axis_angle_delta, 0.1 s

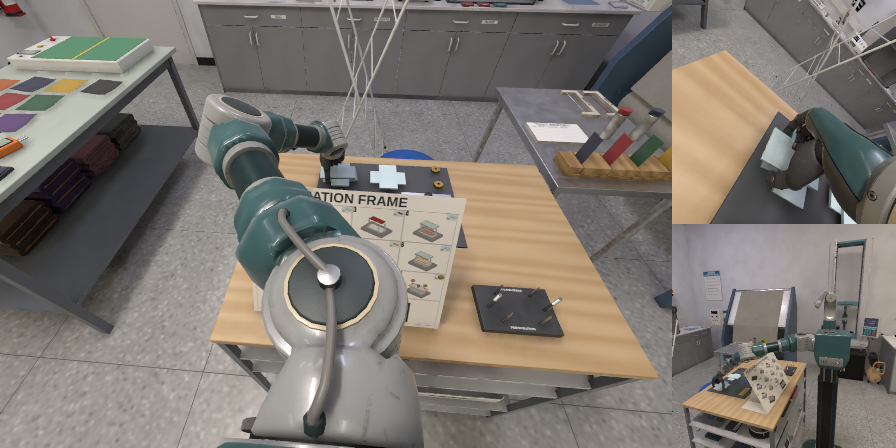R 135 -807 33, -1 -1 -100, 7 -100 1, 44, tips 15 7 124, 15 88 126, 6 44 75, -10 41 66, -22 39 60. Base. Head -86 50. Camera 57 -84 640, 5 -64 -77, -100 -7 0

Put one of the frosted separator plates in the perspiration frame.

position: 0.0 0.0 0.0; gripper: 3.6; thumb: 0.0 0.5 0.0; index: 0.0 -0.5 0.0; middle: 0.0 0.0 0.0; ring: 0.0 -0.1 0.0; little: 0.0 0.0 0.0
base: 0.0 0.0 0.0
head: 0.1 0.0
